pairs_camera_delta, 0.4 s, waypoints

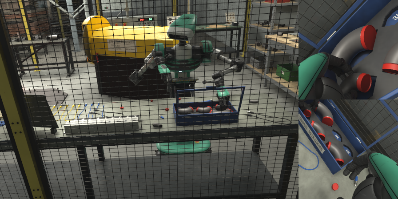R 132 -125 1819, 7 92 39, 44 33 -84, 43, tips 15 18 124, 24 76 126, 6 76 126, -10 40 66, -21 40 60. L 508 47 1730, 18 91 38, -3 -38 92, 24, tips 16 -33 123, 26 -72 126, 5 -72 127, -10 -43 56, -22 -42 51. Base. Camera 809, -6 -92 -40

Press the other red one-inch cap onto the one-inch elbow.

R: position x=+0 y=+0 z=+0 grip=+1 thumb thumb_x=+1 thumb_y=+1 thumb_z=+0 index index_x=+0 index_y=+1 index_z=-1 middle middle_x=+0 middle_y=+1 middle_z=-1 ring ring_x=+0 ring_y=+0 ring_z=-1 little little_x=-1 little_y=+0 little_z=-1 | L: position x=+1 y=+15 z=+5 grip=-15 thumb thumb_x=+4 thumb_y=-33 thumb_z=-17 index index_x=-3 index_y=+18 index_z=-5 middle middle_x=+0 middle_y=+19 middle_z=-7 ring ring_x=+0 ring_y=+0 ring_z=+0 little little_x=+1 little_y=+0 little_z=+0
